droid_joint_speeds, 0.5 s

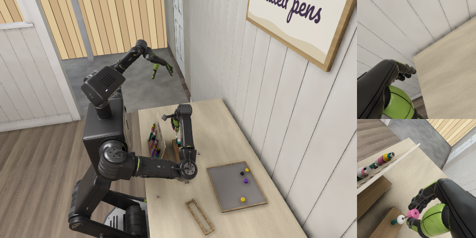R joints 65 4 -58 99 -103 85 165, 359 129 156, 0 0 -100, -16 99 0, 11, tips 15 33 125, 24 58 126, 6 60 126, -10 42 56, -22 41 51. L joints 90 93 -44 117 -88 99 -151, 339 432 347, 0 0 -100, -99 -10 0, 96, tips 15 12 123, 21 -106 124, 4 -106 125, -13 -107 122, -28 -104 102. Torso joints 416. Base. Camera 205 -893 1035, 13 78 -62, 98 -20 -5

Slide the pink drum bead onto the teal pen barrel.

[-0.09, 0.03, -0.06, 0.01, -0.06, -0.07, -0.05, 1.00, 0.000, 0.000, 0.000, 0.000, 0.000, 0.000, 0.000, 0.000, 0.000, 0.000, 0.000, 0.000, 0.000, 0.000, 0.000, 0.00, 0.00, 0.00, 0.00, 0.00, 0.00, 0.00, 0.00, 0.000, 0.000, 0.000, 0.000, 0.000, 0.000, 0.000, 0.000, 0.000, 0.000, 0.000, 0.000, 0.000, 0.000, 0.000, 0.000, 0.000, 0.000, 0.000]
